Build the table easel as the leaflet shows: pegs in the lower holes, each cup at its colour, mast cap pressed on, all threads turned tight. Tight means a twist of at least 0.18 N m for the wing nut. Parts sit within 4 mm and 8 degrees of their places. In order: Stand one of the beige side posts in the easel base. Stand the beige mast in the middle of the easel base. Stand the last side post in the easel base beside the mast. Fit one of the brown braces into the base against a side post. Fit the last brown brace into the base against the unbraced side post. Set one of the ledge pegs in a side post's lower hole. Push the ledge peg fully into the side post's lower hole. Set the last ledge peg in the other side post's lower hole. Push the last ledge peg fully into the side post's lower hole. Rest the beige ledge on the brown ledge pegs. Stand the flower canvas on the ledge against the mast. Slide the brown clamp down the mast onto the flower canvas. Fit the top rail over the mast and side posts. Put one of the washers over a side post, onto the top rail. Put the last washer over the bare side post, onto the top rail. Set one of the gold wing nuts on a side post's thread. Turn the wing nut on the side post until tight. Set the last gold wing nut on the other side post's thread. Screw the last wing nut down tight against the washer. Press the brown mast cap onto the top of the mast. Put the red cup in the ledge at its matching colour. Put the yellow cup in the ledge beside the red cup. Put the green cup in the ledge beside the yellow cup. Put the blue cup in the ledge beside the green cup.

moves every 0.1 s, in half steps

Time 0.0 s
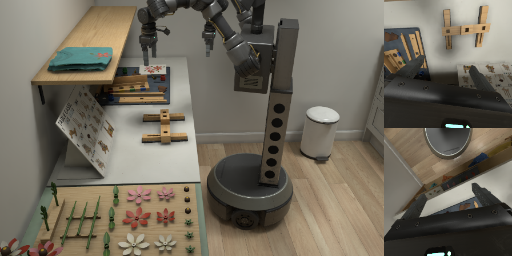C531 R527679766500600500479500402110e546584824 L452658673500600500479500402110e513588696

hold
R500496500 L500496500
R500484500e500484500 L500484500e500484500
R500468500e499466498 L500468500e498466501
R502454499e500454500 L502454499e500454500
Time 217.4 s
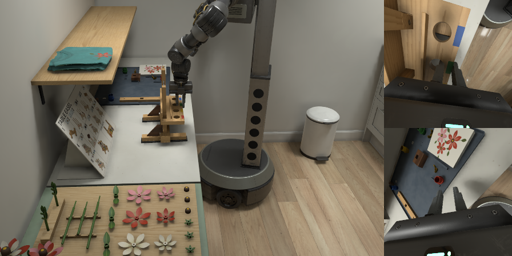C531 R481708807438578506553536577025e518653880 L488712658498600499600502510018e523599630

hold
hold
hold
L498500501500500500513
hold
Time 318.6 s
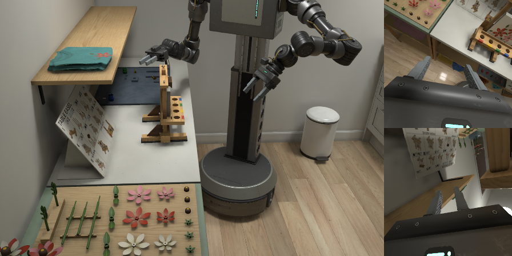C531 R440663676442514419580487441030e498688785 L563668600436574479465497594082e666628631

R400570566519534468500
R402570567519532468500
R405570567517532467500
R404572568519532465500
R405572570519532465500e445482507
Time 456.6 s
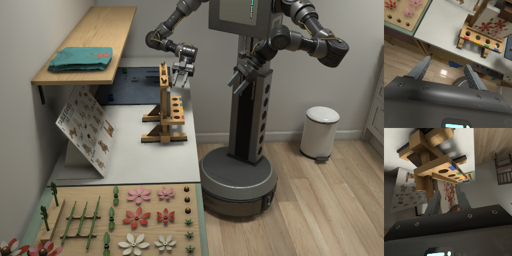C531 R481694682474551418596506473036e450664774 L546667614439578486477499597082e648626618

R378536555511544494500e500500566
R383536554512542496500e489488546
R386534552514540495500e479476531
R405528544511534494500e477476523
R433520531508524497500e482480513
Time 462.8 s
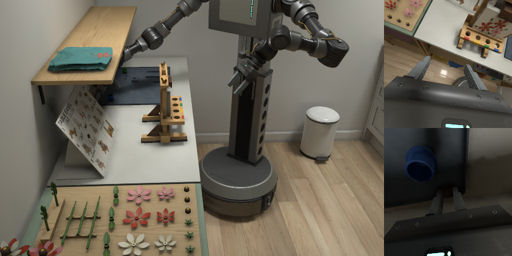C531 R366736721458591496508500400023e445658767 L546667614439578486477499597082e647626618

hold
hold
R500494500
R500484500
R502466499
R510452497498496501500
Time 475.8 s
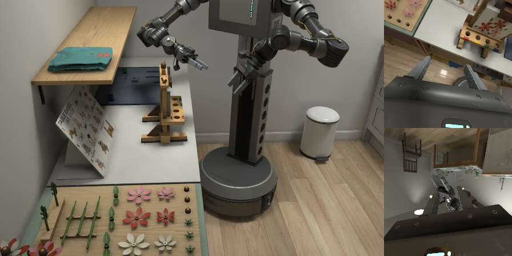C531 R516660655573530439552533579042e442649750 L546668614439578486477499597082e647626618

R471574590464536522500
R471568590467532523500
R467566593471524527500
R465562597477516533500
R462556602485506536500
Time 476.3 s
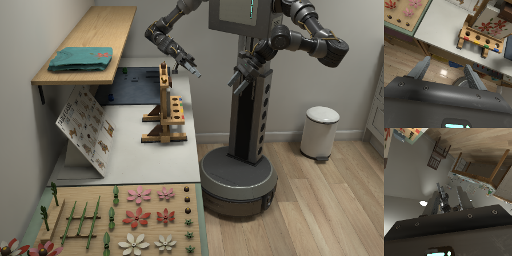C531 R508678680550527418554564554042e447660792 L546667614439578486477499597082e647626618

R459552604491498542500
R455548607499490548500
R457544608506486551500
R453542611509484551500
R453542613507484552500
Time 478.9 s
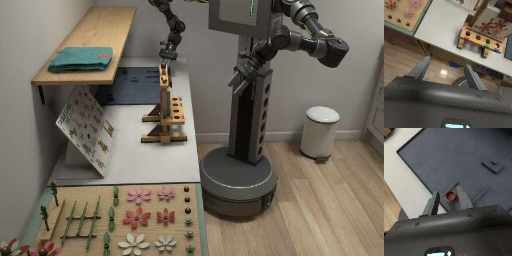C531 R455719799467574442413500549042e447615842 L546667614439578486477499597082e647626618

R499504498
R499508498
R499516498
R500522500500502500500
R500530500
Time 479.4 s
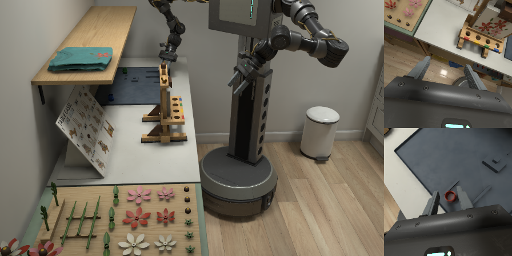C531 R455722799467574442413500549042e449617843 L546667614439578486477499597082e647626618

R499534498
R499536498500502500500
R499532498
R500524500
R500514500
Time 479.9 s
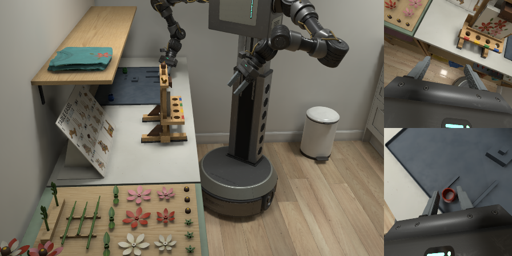C531 R454730799466574442414500550042e452624844 L546667614439578486477499597082e647626618

hold
R500502500500500500495
R500500500
hold
hold
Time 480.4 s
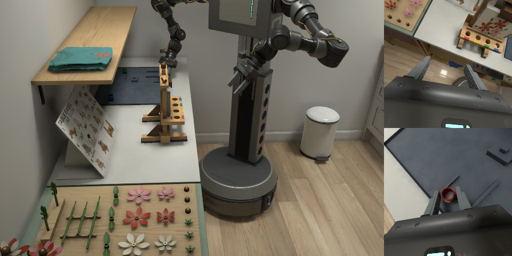C531 R454731799466574442414500550037e453624844 L546667614439578486477499597082e647626618

R500500500500500500495
hold
R500500500500500500495
hold
R500500500500500500495
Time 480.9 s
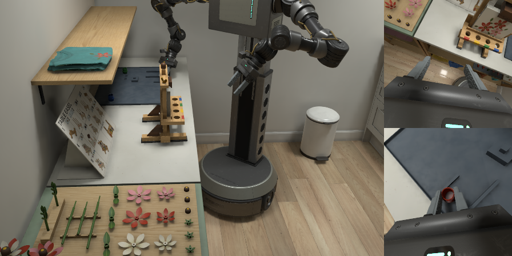C531 R454731799466574442414500550029e453624844 L546667614439578486477499597082e647626618

hold
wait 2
R500492500
R502482499
R500466497
R500454490
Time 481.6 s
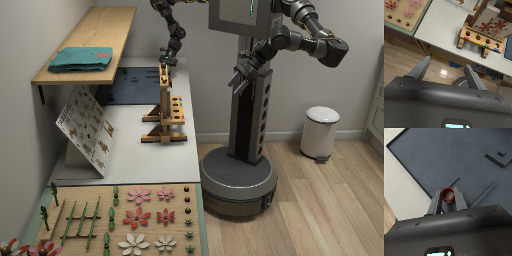C531 R454728798466574442414500550028e451621843 L546667614439578486477499597082e647626618

R501450472
R503456448500502500500
R503466418500502497500
R503476395499502496500
R502484380
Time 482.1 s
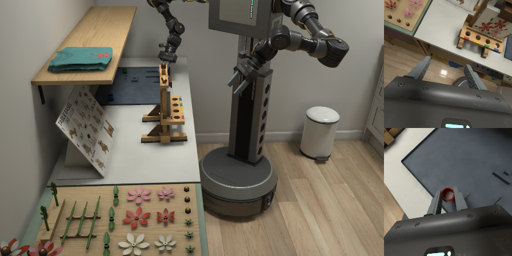C531 R455717782466575443414501552028e446617840 L546667614439578486477499597082e647626618

R503486375499502496500
R504486374e495540476
R504488374499502496500
R504488374499502496500
R506486372499502496500
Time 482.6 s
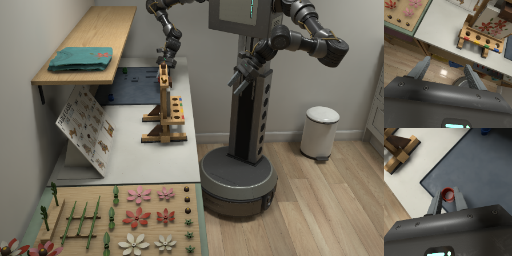C531 R455714749467576443416504553028e446629833 L546667614439578486477499597082e647626618

R512480378500500497500
R522476383502500499500
R535472388504500499500
R544468396
R539472425503500500500
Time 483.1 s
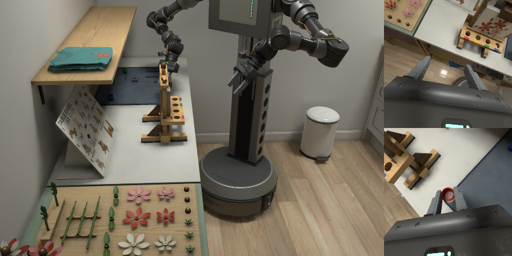C531 R462708718468577445416504554028e448650817 L546667614439578486477499597082e647626618

R529480453503498500500
R523486467501498502500e521542469
R523486467501498502500e561570484
R525486466e617600499
R522484466503500500500e638600496
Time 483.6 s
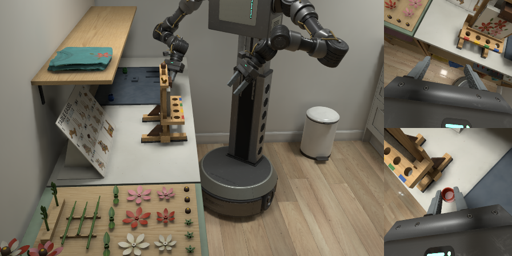C531 R469703707468578446415502552028e461667809 L546667614439578486477499597082e647626618

R528480454505500504500e601580454
R538472434506500505500e546554405
R548470411506500505500e523544365
R559476395505500504500e526534349
R559484392504500502500e526518355
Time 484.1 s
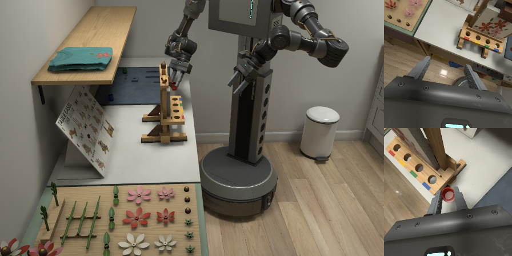C531 R478698692466579449415497552028e476681785 L546667614439578486477499597082e647626618

R554486386502500503500e518502355
R541494386502502503500e508486361
R529500383500508503500
R513504382497516502500
R501504379494524502500
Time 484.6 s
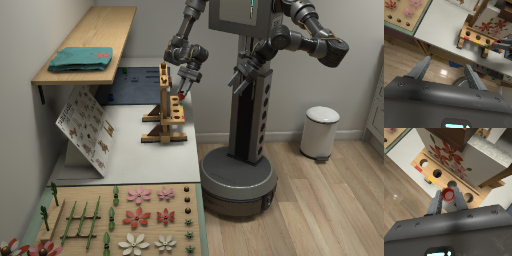C531 R489696658460579453419493558028e476676748 L546668614439578486477499597082e647626618

R490502377490530503500
R482502378487536502500
R478506391488536501500
R479512410490530500500
R485516444493518500500
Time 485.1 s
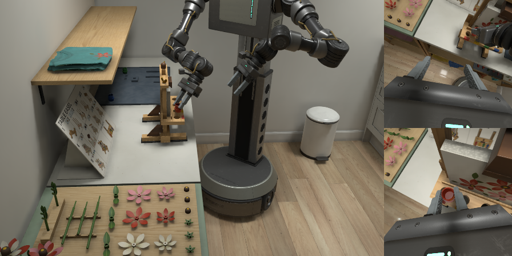C531 R485698628445574460439497579028e479659718 L546668613439578486477499597082e647626618

R491516474496508501500
R495514494
hold
hold
hold
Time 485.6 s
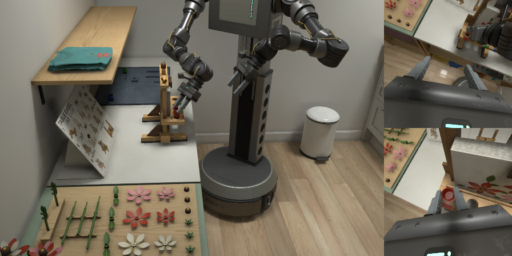C531 R484700625443573461442498581028e480656715 L546667614439578486477499597082e647626618

hold
R501506502502502499500
R501510502
R500512500
R500510500
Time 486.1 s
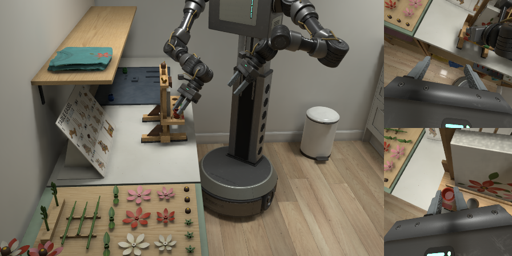C531 R484701625443573462442498582028e481657714 L546667614439578486477499597082e647626618

R500510500
R500510500
R498510501
R498510501
R500510500
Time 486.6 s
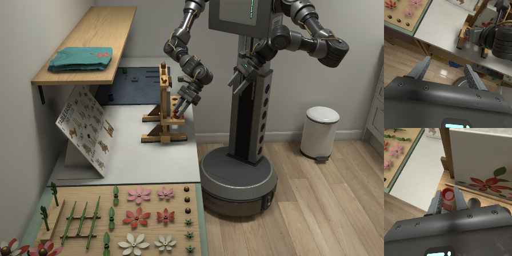C531 R484705625443573462442498582028e481657714 L546667614439578486477499597082e647626618

R500510500
R501510502
R500500500
hold
hold
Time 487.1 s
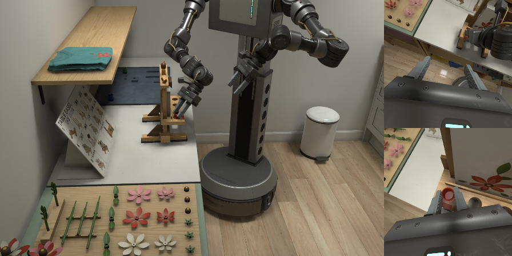C531 R484705625444573462442498582028e481657714 L546667614439578486477499597082e647626618

hold
hold
hold
R500500503500500500512
hold
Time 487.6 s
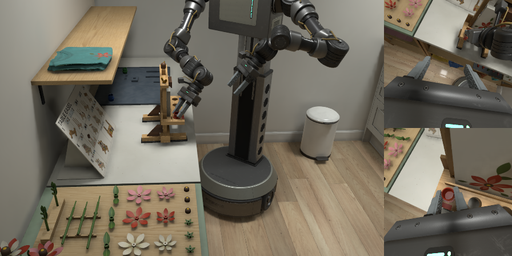C531 R484705625443573462442498582031e481657714 L546667614439578486477499597082e647626618

hold
R498500501
hold
R502494503
R508488507
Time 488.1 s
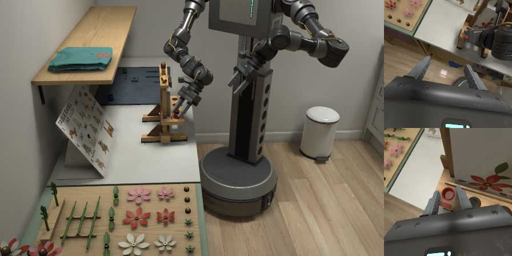C531 R485705625443573462442498582040e481657715 L546668614439578486477499597082e647626618

R516478511
R522472516
R521474514
R514484509
R505492504
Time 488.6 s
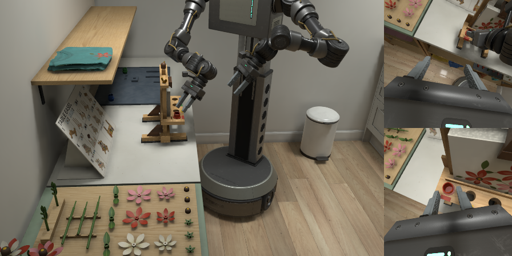C531 R489699628444573462442498582040e481658716 L546667614439578486477499597082e647626618

R501498502
R500498500
hold
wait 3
R500500503500500500503
R497498520498500497500
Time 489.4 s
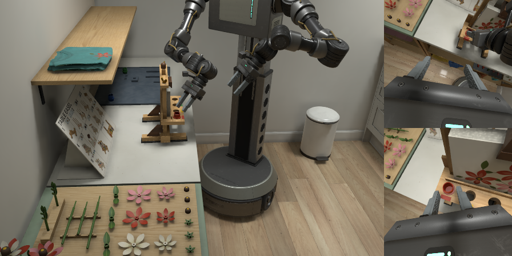C531 R489699628443573462442498582040e481658716 L546667614439578486477499597082e647626618

R496498541496502495500
R494496572492502493500
R492494602490504490500
R488494620488504487500
R487492625488504487500
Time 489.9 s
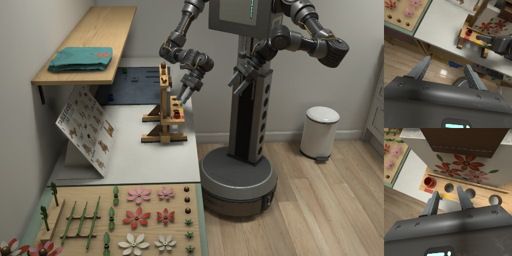C531 R488697648448574458444509583043e472667734 L546668614439578486477499597082e648626618

R480494623489506488500
R472498619491510492500e441506605
R457504613494512495500
R444508608496514495500
R427512603500518497500
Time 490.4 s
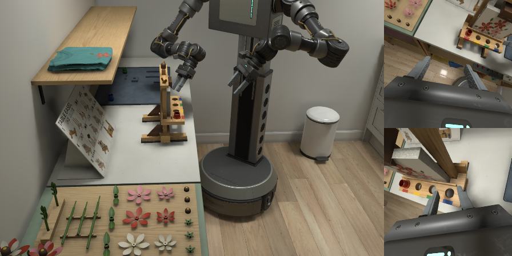C531 R479697679450575456452519586043e457669762 L546668614439578486477499597082e648626618

R415516600504522499500
R410518596506524501500
R409518595506524501500
R407518593506524501500
R406520594506522501500e472456592
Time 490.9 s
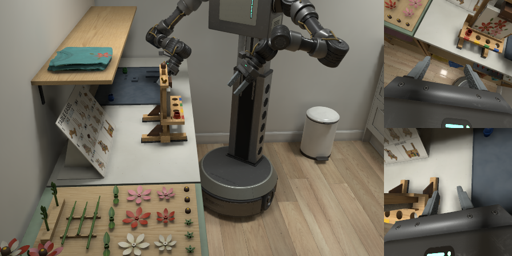C531 R456702704443576470471516594043e448662788 L546667614439578486477499597082e648626618

R407518596504522502500
R409516595504522502500
R409518595506524501500
R410518593507524502500
R411518591505524504500
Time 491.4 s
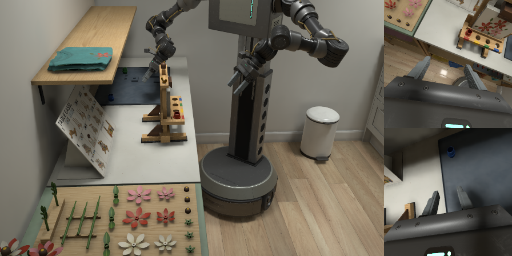C531 R432707729438577485491511599043e447653812 L546667614439578486477499597082e648626618

R408516590504522502500
R409518589506522501500
R409518595506524501500
R407516596505524504500
R407518599505524504500
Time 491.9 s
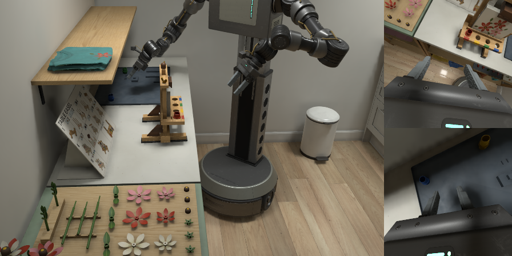C531 R408711754436577502512507599043e474667823 L546667614439578486477499597082e648626618

R407518593505522504500e555542473
R409520595506524501500e533534467
R409520595506524501500e504518469
R410518593506524501500e482506473
R417518589504522502500
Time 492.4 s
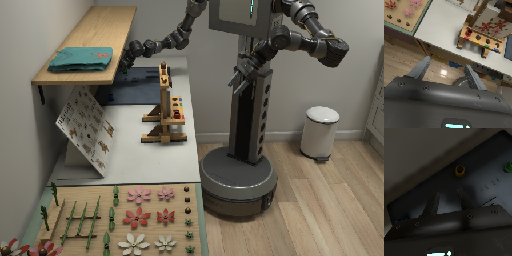C531 R387715777437576518530503595043e481675816 L546667614439578486477499597082e647626618

R417516586504522502500
R437514566503516500500
R457510540503510500500
R481506517502506499500
hold
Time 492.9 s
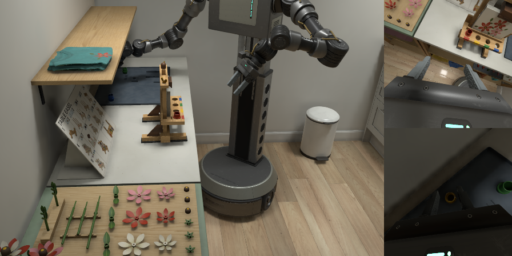C531 R370719795440575529544500590043e472673813 L546667614439578486477499597082e647626618

hold
hold
hold
hold
R500502497
hold
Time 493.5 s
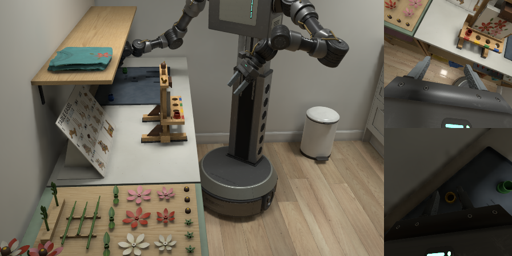C531 R370719795440575530544500590043e472673812 L546667614439578486477499597082e647626618

hold
hold
R500502500
R500508500
R500516500
R500522500501500502500
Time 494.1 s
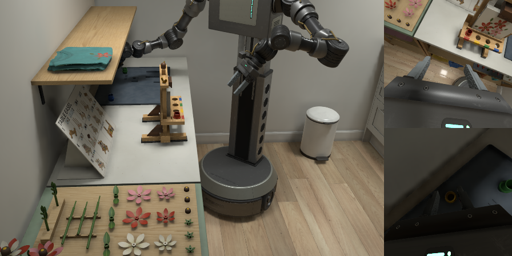C531 R370721795440575530544500590043e472673812 L546667614439578486477499597082e647626618

R500528500e504506492
R500534500
R502536499498500501500
R503532500
R503524500
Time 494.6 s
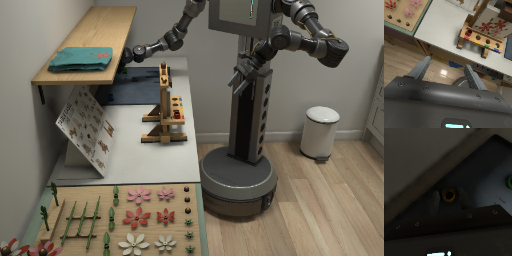C531 R370730795439574529544500590043e473674810 L546667614439578486477499597082e647626618

R500516500
hold
R500502500500500500495
hold
hold
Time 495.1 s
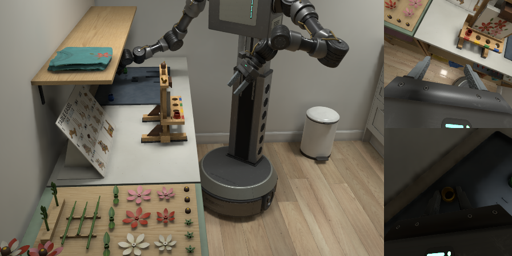C531 R370731795439574529544500590038e472674809 L546667614439578486477499597082e647626618

R500498500500500500495
hold
R500500500500500500495
hold
R500500500500500500495
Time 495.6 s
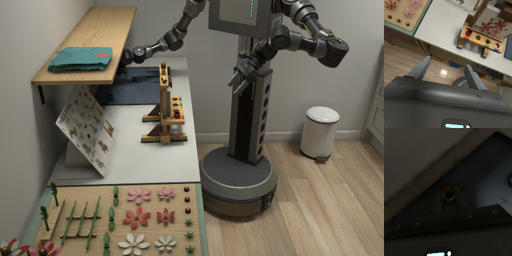C531 R370731795439574529544500590029e472674809 L546667614439578486477499597082e647626618

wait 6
R501500502
hold
hold
hold
R500492500
R500482500
R502466499500498500500
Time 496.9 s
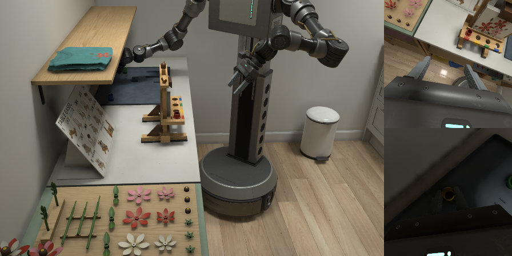C531 R370728795439574529544500590028e473674810 L546667614439578486477499597082e647626618

R508456494
R520450480499494498500
R535450463499490498500
R556460445497486500500e534508515
R572468426496482498500
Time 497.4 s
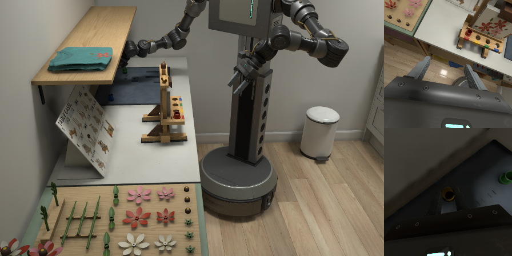C531 R377717787438575524537501593028e477674815 L546667614439578486477499597082e647626618

R583474414495478496500
R586478412495476496500
R588480408495476496500
R588480408495476496500
R590480407495476496500
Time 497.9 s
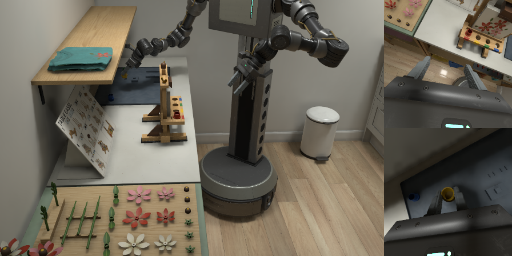C531 R402711762437577506516505599028e482673821 L546667614439578486477499597082e647626618

R591480405495474496500
R591480405495474496500
R591480405495476496500e421458492
R593480404495476496500e418462475
R593480404495474494500e438482454
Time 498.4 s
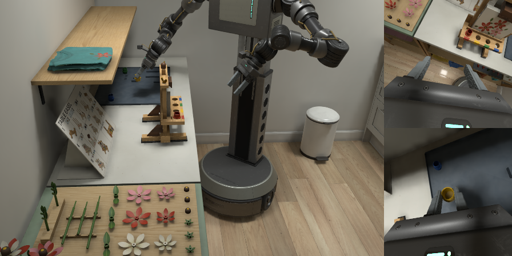C531 R426705738439578489494509599028e463661822 L546667614439578486477499597082e647626618

R596480405495474494500e458502441
R595480407495476496500e478518434
R593478407495476496500e494530426
R593478407494476495500e510540420
R594480406495474496500
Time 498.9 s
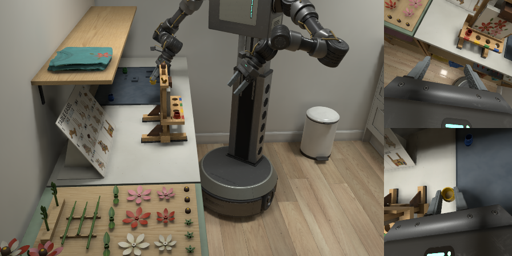C531 R447700716445580475475513596028e457665804 L546667614439578486477499597082e647626618

R593480407495474496500
R593478407495476496500
R594478409495476496500
R588478408496476498500
R584482406496478498500
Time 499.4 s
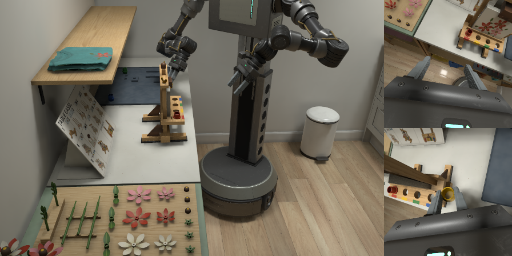C531 R474694689455579459453518587028e464675780 L546667614439578486477499597082e647626618

R571488401498482501500
R555494398502484506500
R535502393504488512500
R520508387506492515500
R506514382508496517500
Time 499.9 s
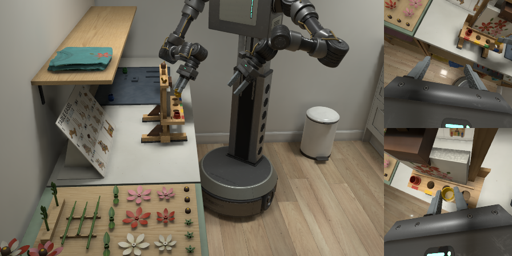C531 R484694661452577457443510581028e470674750 L546667614439578486477499597082e647626618

R497518384509498518500
R493520402508500517500
R493522428505500514500
R495522461503500508500
R496518485
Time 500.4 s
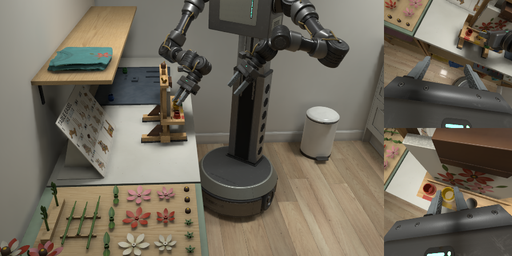C531 R483699641443573461442498582028e473664728 L546668613439578486477499597082e647626618

hold
hold
hold
hold
R500502500
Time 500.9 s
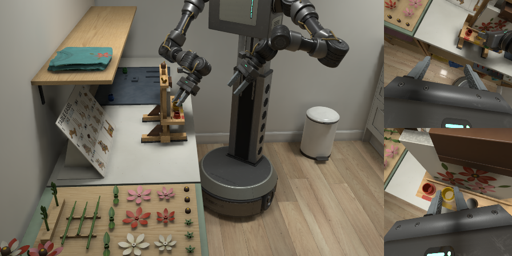C531 R483700641443573461442499582028e473663727 L546668614439578486477499597082e647626618

R500506500500498500500
R500508500
R499510498
R500510500
R500510500
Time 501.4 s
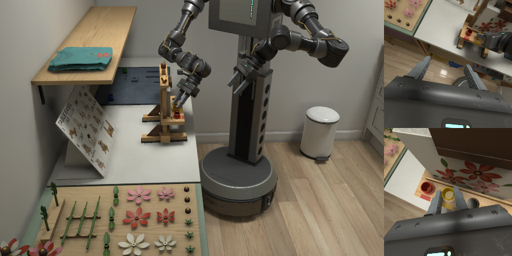C531 R483702641444573461441499581028e473663727 L546668614439578486477499597082e647626618

R500510500
R500510500
R500510500
R500510500
R500510500
